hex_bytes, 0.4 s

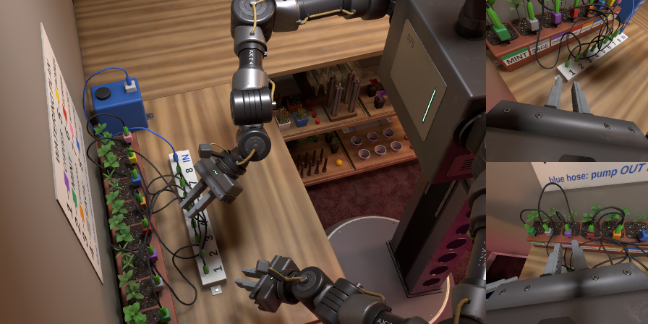R -131 982 624, -69 56 -46, -56 0 83, 19. L -8 1074 499, -67 62 42, 53 0 85, 19. Camera 1196, -1 79 61, 100 1 0

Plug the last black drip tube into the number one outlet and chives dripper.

7FD80372C800800800D2C7E27FD72F800800800D2C
